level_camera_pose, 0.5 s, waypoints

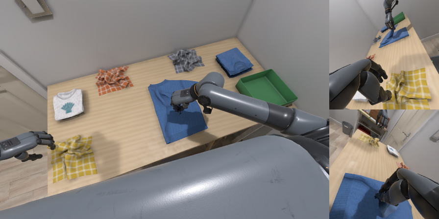R 67 631 328, 1 100 0, -99 1 17, 0, tips 15 39 124, 24 53 126, 6 53 126, -13 48 121. L -454 578 122, 1 100 0, -64 0 -77, 32, tips 17 -23 124, 26 -71 125, 6 -71 125, -15 -71 121. Base. Camera 740, 0 89 46, 100 0 0
R517658332501600500401501517000t500500500i500500500m500500500r500500500 L386645280501600500436500423032t500500500i500500500m500500500r500500500 B500500500

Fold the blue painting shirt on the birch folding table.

R513667323501600500400501495000t506531486i499481492m500490495 Lt500501500m500501500
